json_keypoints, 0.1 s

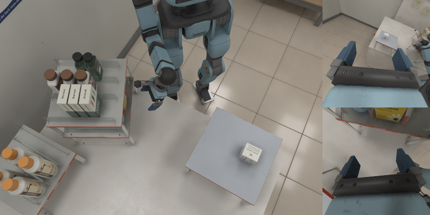R 419 -363 232, 5 -56 -83, -100 -8 0, 94. L 363 482 579, 84 -50 -19, -50 -86 8, 94. Camera 912 -374 1296, -38 5 -92, 27 96 -6
{"right": {"points": [413.1, -296.1, 331.2, 475.7, -358.7, 232.2, 362.2, -368.2, 231.9]}, "left": {"points": [261.9, 542.4, 601.9, 334.9, 433.0, 583.3, 391.5, 531.6, 574.8]}}

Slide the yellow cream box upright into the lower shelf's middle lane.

{"done": true}
